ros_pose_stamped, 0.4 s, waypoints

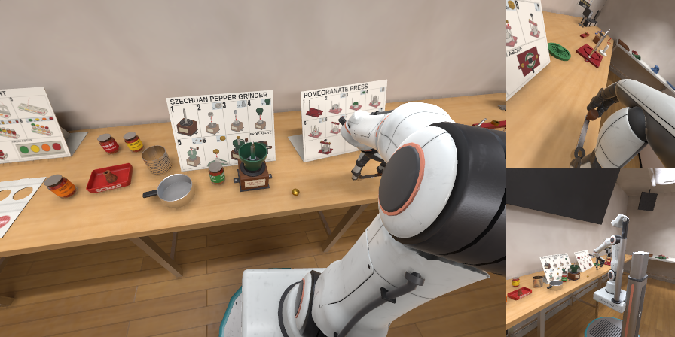R 485 -308 873, 2 -12 -99, 13 -98 12, 100, tips 21 5 177, 34 127 178, 9 125 178, -14 59 81, -31 59 73. Base. Head -1 48. Camera 20 154 1426, 67 -1 -74, -2 -100 0
pose: {position: {x: 0.4850, y: -0.3079, z: 0.8732}, orientation: {x: 0.996, y: 0.067, z: 0.005, w: 0.061}}
gripper: {position: 0.0999}
thumb: {thumb_x: 0.0213, thumb_y: 0.0047, thumb_z: 0.1766}
index: {index_x: 0.0342, index_y: 0.1273, index_z: 0.1779}
middle: {middle_x: 0.0086, middle_y: 0.1247, middle_z: 0.1778}
ring: {ring_x: -0.0143, ring_y: 0.0587, ring_z: 0.0808}
little: {little_x: -0.0308, little_y: 0.0591, little_z: 0.0730}
base: {forward: 0.0000, left: 0.0000, turn_left: 0.000}
head: {pan: -0.017, tilt: 0.839}

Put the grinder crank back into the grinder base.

pose: {position: {x: 0.4781, y: -0.2191, z: 0.9150}, orientation: {x: 0.997, y: 0.050, z: 0.002, w: 0.057}}
gripper: {position: 0.0853}
thumb: {thumb_x: 0.0221, thumb_y: 0.0211, thumb_z: 0.1767}
index: {index_x: 0.0328, index_y: 0.1188, index_z: 0.1781}
middle: {middle_x: 0.0086, middle_y: 0.1181, middle_z: 0.1767}
ring: {ring_x: -0.0143, ring_y: 0.0605, ring_z: 0.0792}
little: {little_x: -0.0303, little_y: 0.0592, little_z: 0.0722}
base: {forward: 0.0000, left: -0.0001, turn_left: 0.000}
